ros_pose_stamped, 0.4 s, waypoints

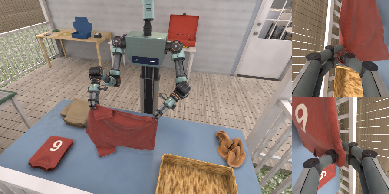R 667 -194 1134, 74 19 -64, 65 0 76, 0, tips 0 -6 146, 12 6 147, -12 5 147. L 664 194 1132, 63 -56 -54, -66 0 -76, 0, tips 0 4 145, 12 -3 147, -12 -1 146. Base. Camera 1315 284 1761, -78 -18 -59, -23 97 1
right_pose: {position: {x: 0.6671, y: -0.1941, z: 1.1337}, orientation: {x: 0.611, y: 0.669, z: 0.353, w: 0.233}}
right_gripper: {position: 0.0000}
right_thumb: {thumb_x: 0.0000, thumb_y: -0.0057, thumb_z: 0.1459}
right_index: {index_x: 0.0115, index_y: 0.0059, index_z: 0.1468}
right_middle: {middle_x: -0.0115, middle_y: 0.0047, middle_z: 0.1469}
left_pose: {position: {x: 0.6643, y: 0.1940, z: 1.1320}, orientation: {x: -0.530, y: 0.701, z: -0.468, w: 0.093}}
left_gripper: {position: 0.0000}
left_thumb: {thumb_x: 0.0000, thumb_y: 0.0044, thumb_z: 0.1445}
left_index: {index_x: 0.0115, index_y: -0.0025, index_z: 0.1467}
left_middle: {middle_x: -0.0115, middle_y: -0.0011, middle_z: 0.1462}
base: {forward: 0.0000, left: 0.0000, turn_left: 0.000}

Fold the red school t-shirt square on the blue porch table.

right_pose: {position: {x: 0.6242, y: -0.1938, z: 1.0930}, orientation: {x: 0.615, y: 0.674, z: 0.346, w: 0.218}}
right_thumb: {thumb_x: 0.0000, thumb_y: 0.0280, thumb_z: 0.1220}
right_index: {index_x: 0.0115, index_y: -0.0209, index_z: 0.1307}
right_middle: {middle_x: -0.0115, middle_y: -0.0238, middle_z: 0.1296}
left_pose: {position: {x: 0.6209, y: 0.1937, z: 1.0919}, orientation: {x: -0.541, y: 0.700, z: -0.458, w: 0.085}}
left_thumb: {thumb_x: 0.0000, thumb_y: -0.0274, thumb_z: 0.1222}
left_index: {index_x: 0.0115, index_y: 0.0228, index_z: 0.1311}
left_middle: {middle_x: -0.0115, middle_y: 0.0240, middle_z: 0.1308}
